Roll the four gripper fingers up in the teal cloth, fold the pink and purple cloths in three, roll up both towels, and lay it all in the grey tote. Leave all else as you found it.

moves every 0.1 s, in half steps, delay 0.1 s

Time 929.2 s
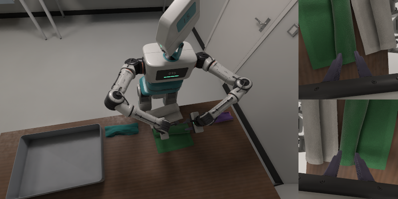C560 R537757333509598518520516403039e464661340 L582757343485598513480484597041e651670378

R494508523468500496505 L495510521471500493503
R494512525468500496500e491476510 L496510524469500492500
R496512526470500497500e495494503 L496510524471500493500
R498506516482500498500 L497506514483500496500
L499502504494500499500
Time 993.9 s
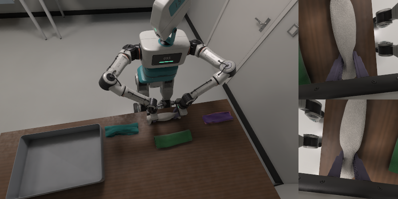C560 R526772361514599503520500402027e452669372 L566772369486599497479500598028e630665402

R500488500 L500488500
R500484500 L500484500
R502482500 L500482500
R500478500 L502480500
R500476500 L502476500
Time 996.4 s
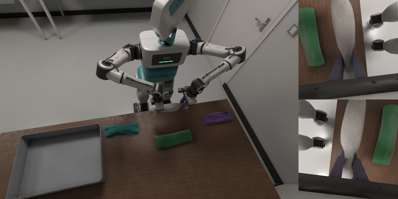C560 R531735363514599503520500402022e450652378 L572734371486599497479501598022e640647415

R509450504e504478507 L509450504e508482518
R505460503 L507462504e505488514
R502482500 L504482501
hold
hold
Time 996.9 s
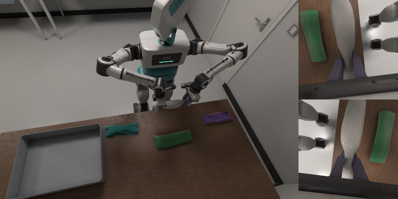C560 R532727364514599503520500402022e451649379 L573727372486599497479500598022e641644419

hold
hold
R500500500
B500500496
B499500490
B498500483
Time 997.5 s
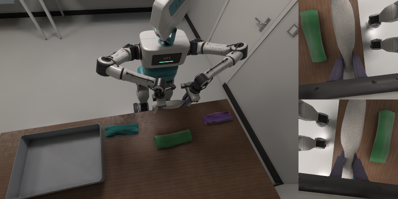C560 R531727364514599503519500402022e450649381 L572727371486599497481500598022e640644417

B497500476
L498500500 B495500469
B494500462
R498500501 L498498501500502500500 B494500456
B493501450
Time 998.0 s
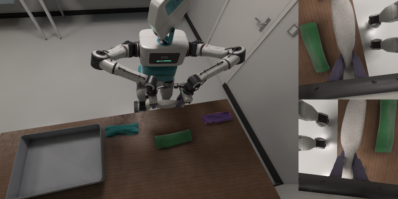C560 R517727368514599501507500400022e439649394 L558727370486599499494500600022e632644406

B492501445
B492500440
B491500435
R498500500 B490501431
L500500500 B490501427
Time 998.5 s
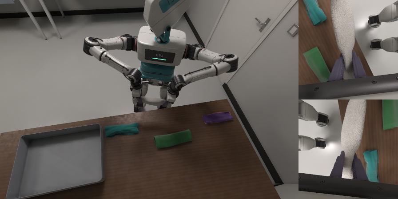C560 R493727379514599497483500401021e423649424 L534727371486599502517500598022e614644389

B490501424
B489501421
B489501419
B489501418
B489501417
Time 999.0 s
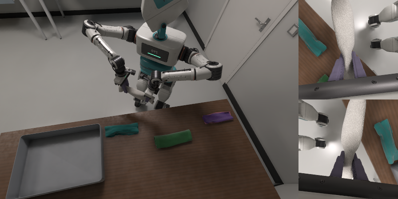C560 R468727401513599493454500411021e415649465 L504727381488599506546500589021e586645374

L500500500 B488500417
B488500418
B489501419
R500500500502502500500 B489501420
B489501422
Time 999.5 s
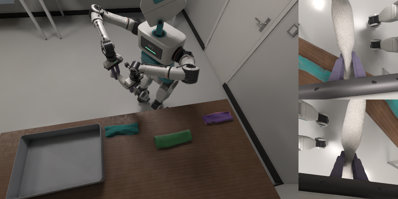C560 R450727431510599490428500430021e419649508 L478727401490599510572500570021e554644369

B490501426
B490501429
B491500433
B491500437
B492501442
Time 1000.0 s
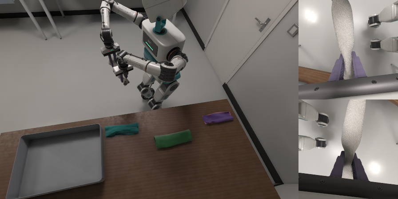C560 R442727460507599488412500452021e433649542 L462727423493599512588500548021e526644372

B493501448
B494500454
R500500498 L500500498 B494500460
B495500466
B496500472
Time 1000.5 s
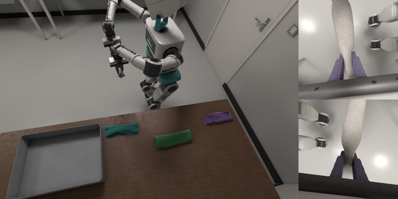C560 R442727478505599487405500467021e447649561 L455727439495599513594500533021e510645378

B497500479
R498500500500500500500 B498500487
L500500498 B500500494
R500500498 B502500498
B507500500
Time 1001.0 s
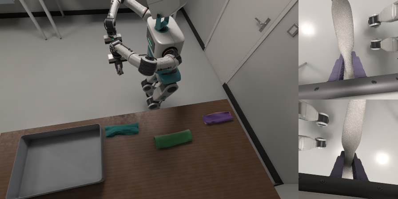C560 R442727483504599487404500471021e450649565 L453727443496599513596500528021e505645380

R500500500 B514500500
B521500500
B528500500
B534500500
B540500500
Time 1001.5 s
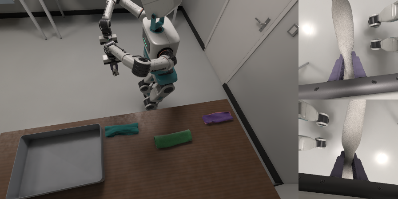C560 R430727479504599487404500471021e438649562 L441727440496599513596500529021e493645376

B545500500
B550500499
B555500499
B559500500
B562500500
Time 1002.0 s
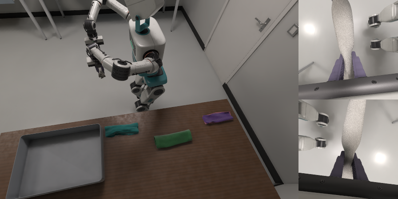C560 R402727472504599487404500471021e411649554 L414727432496599513596500528021e466645368

B565500500
B568500500
B570500500
B571500499
B572500499
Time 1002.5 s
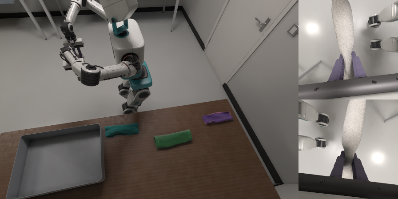C560 R366727462504599487404500472021e375649544 L377727422496599513596500528021e429645358

B572500500
B571500500
B569500500
B567500500
B565500500
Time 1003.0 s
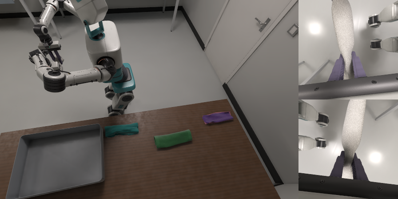C560 R329727451504599487404500472021e337649533 L340727411496599513596500528021e392645348

B562500499
B558500499
B553500500
B548500500
B543500500
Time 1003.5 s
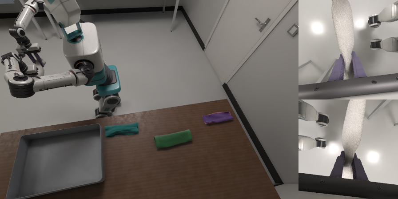C560 R299727443504599487404500472021e308649525 L310727403496599513596500528021e362645339

B538500500
B532500500
B526500500
B520500500
B513500500
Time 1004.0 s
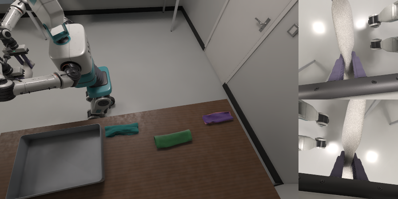C560 R283727438504599487404500472021e292649521 L294727399496599513596500528021e346645335

B506500500
B501500502
B501500507
B503500515
B504500522
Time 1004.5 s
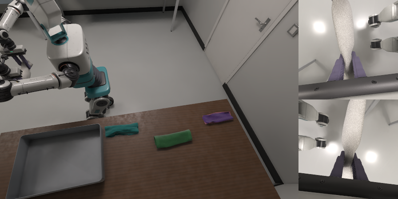C560 R281727435504599487405500470021e288649518 L293727396495599513595500530021e346645333

L500500498 B505500529
B506500535
R500500498 B508500541
B509500547
L500502498500498500500 B509501553
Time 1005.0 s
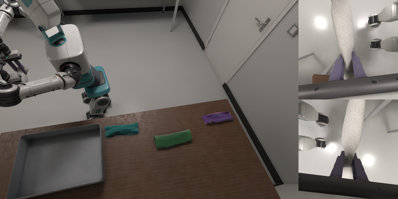C560 R280727419506599488410500457021e275649502 L298727382494599512590500543021e359645327

R500500500500498500500 B510501558
B511501563
B512500568
R500500498 B512501571
B513501574
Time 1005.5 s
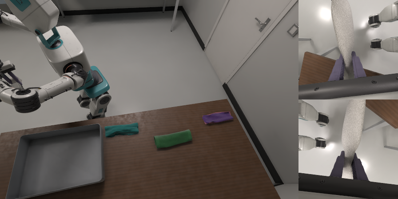C560 R284727391509599490424500435021e259649470 L311727360491599510577500564021e384645322

L502498499 B513501577
B514501580
B514501582
B514501582
B514501583
